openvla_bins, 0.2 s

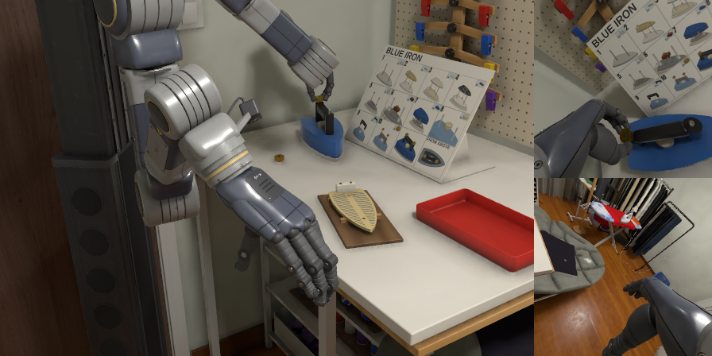R 21 115 727, 4 91 40, 87 16 -46, 96, tips 15 -12 123, 21 106 124, 4 106 125, -13 107 122, -28 104 102. L 149 -233 1721, 4 91 40, -88 22 -42, 17, tips 13 -29 124, 24 -62 126, 5 -62 125, -10 -40 62, -21 -40 56. Base. Camera 1441, -4 -91 -41

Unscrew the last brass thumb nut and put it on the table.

128 128 128 128 128 128 255 128 128 128 128 128 128 128 128 128 128 128 128 128 128 128 127 128 128 125 55 95 6 129 127 128 128 128 128 128 128 128 128 128 127 128 129 127 128 128 128
